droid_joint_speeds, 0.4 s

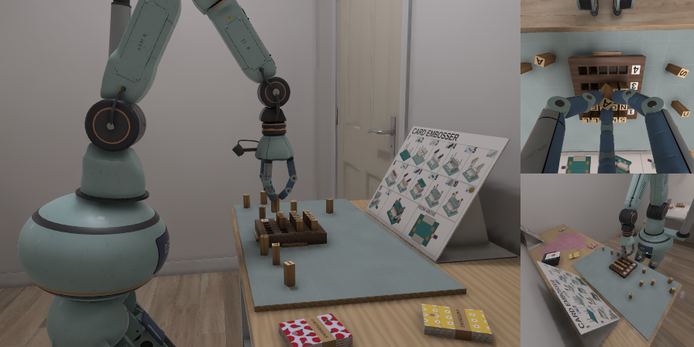R joints 0 11 130 1 31 -59, 341 1 125, 0 0 -100, 52 85 0, 16, tips 0 -16 146, 14 8 146, -14 8 147. Torso joints 269. Base. Camera 189 -1007 364, 11 98 -18, 99 -12 -3

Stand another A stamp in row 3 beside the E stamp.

[0.16, 0.09, -0.11, 0.03, 0.03, -1.32, 0.99, 0.000, 0.000, 0.000, 0.000, 0.000, 0.000, 0.002, 0.003, 0.003, 0.000, 0.000, 0.000, 0.000]
